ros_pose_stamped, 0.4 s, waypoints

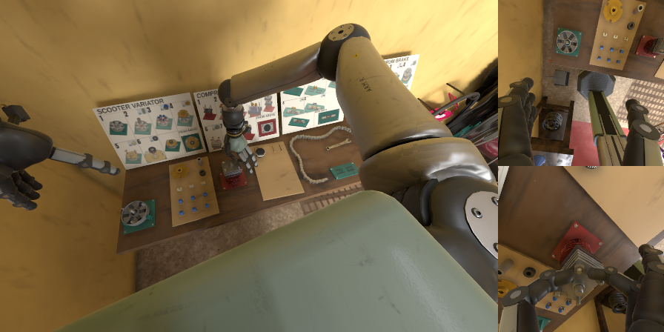R 530 -140 131, -11 6 -99, -82 -57 6, 16, tips 0 -19 128, 23 85 141, 0 15 131, -23 91 138. L 415 251 421, 0 0 -100, 0 -100 0, 126, tips 0 76 145, 23 -74 147, 0 -74 147, -23 -74 147. Base. Head -23 57. Camera 120 -26 735, 50 -21 -84, -39 -92 0
right_pose: {position: {x: 0.5298, y: -0.1405, z: 0.1313}, orientation: {x: 0.885, y: -0.461, z: -0.063, w: 0.001}}
right_gripper: {position: 0.0162}
right_thumb: {thumb_x: 0.0000, thumb_y: -0.0190, thumb_z: 0.1282}
right_index: {index_x: 0.0230, index_y: 0.0850, index_z: 0.1413}
right_middle: {middle_x: 0.0000, middle_y: 0.0149, middle_z: 0.1309}
right_ring: {ring_x: -0.0230, ring_y: 0.0908, ring_z: 0.1381}
left_pose: {position: {x: 0.4146, y: 0.2506, z: 0.4214}, orientation: {x: 1.000, y: 0.000, z: -0.002, w: 0.001}}
left_gripper: {position: 0.1261}
left_thumb: {thumb_x: 0.0000, thumb_y: 0.0757, thumb_z: 0.1449}
left_index: {index_x: 0.0230, index_y: -0.0740, index_z: 0.1466}
left_middle: {middle_x: 0.0000, middle_y: -0.0740, middle_z: 0.1466}
left_ring: {ring_x: -0.0230, ring_y: -0.0740, ring_z: 0.1466}
base: {forward: 0.0000, left: 0.0000, turn_left: 0.000}
head: {pan: -0.399, tilt: 0.992}

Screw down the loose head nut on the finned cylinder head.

right_pose: {position: {x: 0.5316, y: -0.1413, z: 0.1313}, orientation: {x: 0.996, y: -0.066, z: -0.059, w: -0.024}}
right_gripper: {position: 0.0066}
right_thumb: {thumb_x: 0.0000, thumb_y: -0.0145, thumb_z: 0.1290}
right_index: {index_x: 0.0230, index_y: 0.1028, index_z: 0.1294}
right_middle: {middle_x: 0.0000, middle_y: 0.0113, middle_z: 0.1309}
right_ring: {ring_x: -0.0230, ring_y: 0.1026, ring_z: 0.1292}
left_pose: {position: {x: 0.4146, y: 0.2503, z: 0.4216}, orientation: {x: 1.000, y: 0.000, z: -0.002, w: 0.001}}
base: {forward: 0.0001, left: -0.0001, turn_left: 0.000}
